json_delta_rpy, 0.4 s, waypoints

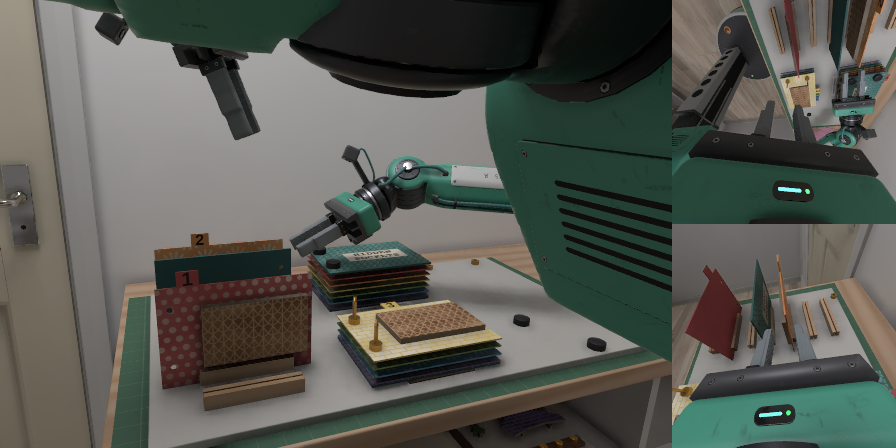R 602 151 976, 0 89 -45, 100 0 0, 31. L 437 265 1176, -15 -34 -93, 92 -40 0, 28. Base. Camera -116 355 1211, 91 -33 -26, -34 -94 2

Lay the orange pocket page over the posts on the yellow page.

{"right": {"position": {"x": 3.2, "y": 64.9, "z": -32.1}, "rotation": {"roll": 0.2, "pitch": -0.9, "yaw": 0.1}}, "left": {"position": {"x": -0.3, "y": 0.0, "z": 0.1}}}
